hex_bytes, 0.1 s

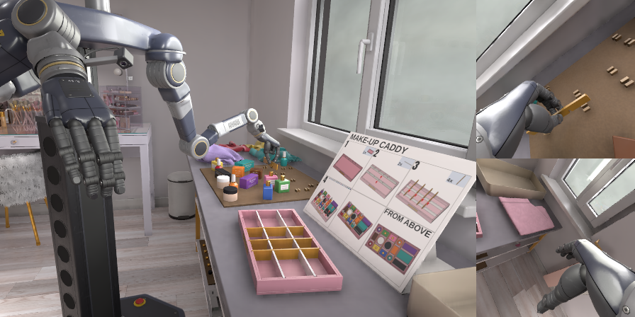R -196 130 412, 0 100 0, 68 0 -73, 96, tips 15 -12 123, 21 106 124, 4 106 125, -13 107 122, -28 104 102. L 161 343 1363, 0 100 0, -96 0 -29, 0, tips 15 -40 124, 24 -54 125, 6 -55 125, -10 -40 60, -21 -40 54. Base. Camera 1143, 1 24 97, 100 -2 0

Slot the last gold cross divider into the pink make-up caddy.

8008008008008008000008008008008008008008008008008008008008008008008168077177EE7E881AFFF8008008008008008008008008008008008007FC7F67F1800800800
